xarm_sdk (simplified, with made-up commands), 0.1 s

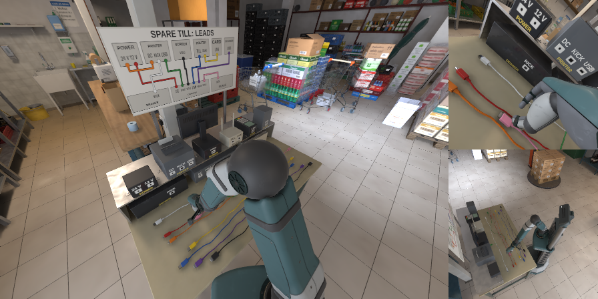R 415 288 65, -1 1 -100, 81 59 0, 9, tips 16 30 123, 16 64 124, 6 44 73. Base. Head -3 39. Camera 25 169 770, 77 -4 -63, -5 -100 0
arm.set_servo_cartesian([415.1, 288.4, 64.8, -179.9, -0.9, 125.9])
arm.set_gripper_position(76)
arm.move_thumb(15.6, 30.1, 123.1)
arm.move_index(16.2, 63.8, 124.1)
arm.move_middle(6.3, 43.5, 73.0)
base.move(0.0, 0.0, 0.0)
head.move(-3.0, 39.4)

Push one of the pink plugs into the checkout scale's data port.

arm.set_servo_cartesian([410.9, 284.8, 38.7, -179.9, -1.3, 125.3])
arm.set_gripper_position(128)
arm.move_thumb(15.6, 25.8, 124.3)
arm.move_index(15.2, 68.2, 125.2)
arm.move_middle(6.3, 43.3, 74.8)
